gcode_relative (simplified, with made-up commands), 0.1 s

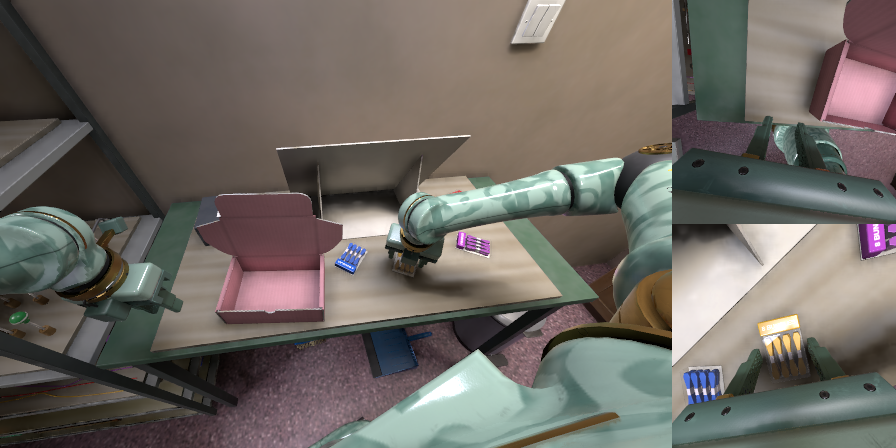R 388 -353 32, 19 -20 -96, -74 -67 -1, 63. L 454 149 125, 9 -14 -99, -43 -90 9, 32. Base. Head -27 47. Camera 149 -36 542, 60 -31 -73, -45 -89 0

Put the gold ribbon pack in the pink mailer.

T1 G91 G1 X-0.4 Y0.4 Z0.5 A0.0 B0.0 C0.0 S60.1
